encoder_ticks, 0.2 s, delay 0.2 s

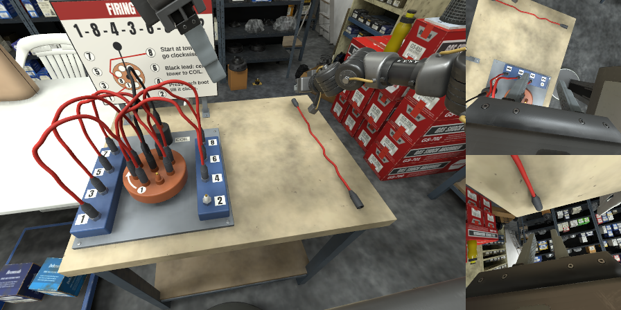R joints 100 42 -121 74 -25 -19 -56, 801 -407 94, 82 -4 -58, 6 100 0, 30. L joints 139 12 -96 95 -57 45 109, 435 -40 380, 2 -40 -91, -100 -6 0, 56. Torso joints 668. Base. Head -10 48. Camera 128 -15 513, 66 -12 -74, -18 -98 0
3189,2521,676,2887,1768,1832,1409,30,3629,2180,958,3130,1403,2563,3292,56,668,0,0,2048,1929,2589

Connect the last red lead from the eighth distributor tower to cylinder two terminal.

3140,2514,668,2849,1842,1844,1364,30,3630,2181,959,3132,1403,2562,3293,56,668,0,0,2048,1929,2589
